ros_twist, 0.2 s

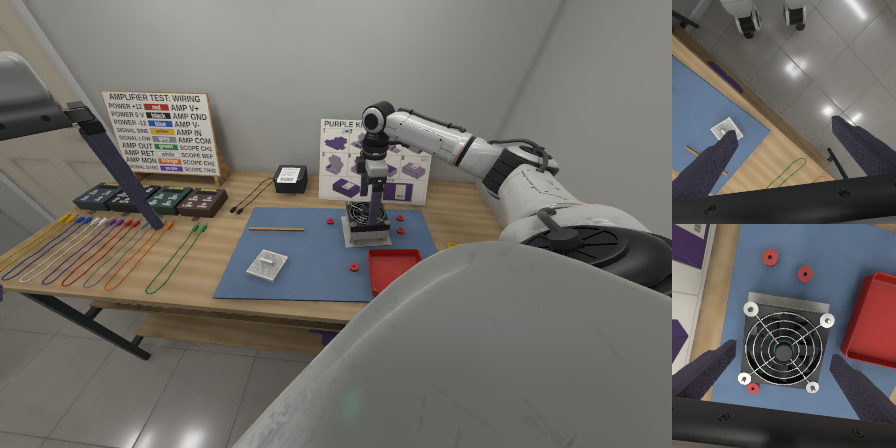R 432 -527 117, 0 0 -100, -75 66 0, 128. L 441 15 363, 0 0 -100, 0 100 0, 128. Base. Head -47 43. Camera 127 -60 549, 50 -53 -68, -73 -69 0

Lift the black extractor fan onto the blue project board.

right_twist: {linear: {x: 0.004, y: -0.002, z: -0.052}, angular: {x: 0.00, y: 0.00, z: 0.00}}
right_gripper: {position: 0.128}
left_twist: {linear: {x: 0.000, y: 0.000, z: 0.000}, angular: {x: 0.00, y: 0.00, z: 0.00}}
left_gripper: {position: 0.128}
cmd_vel: {linear: {x: 0.000, y: 0.000}, angular: {z: 0.00}}
head: {pan: 0.00, tilt: 0.00}
